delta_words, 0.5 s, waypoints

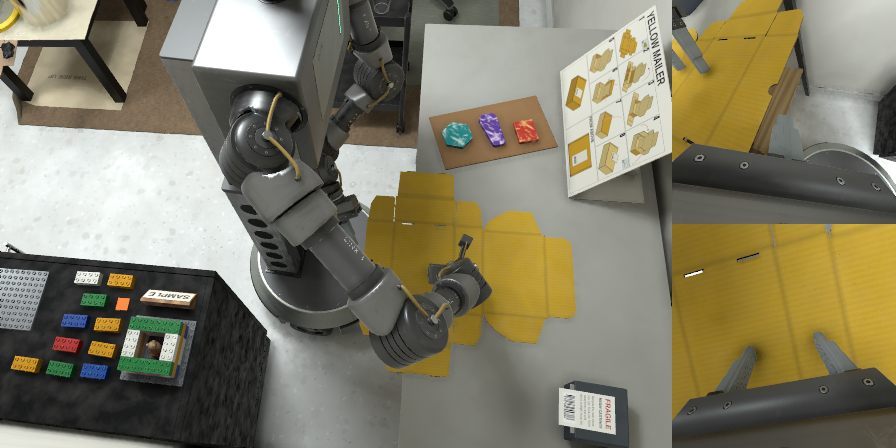R 191 1283 429, 4 92 38, 99 0 -11, 80. L -50 1299 525, 37 64 -67, -89 44 -6, 0. Base. Camera 2101, -7 91 41, 100 7 0

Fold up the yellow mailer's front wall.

R right 1 down 8 near 1 tipaway 0 L right 18 down 33 near 27 tipleft 1 B500500500
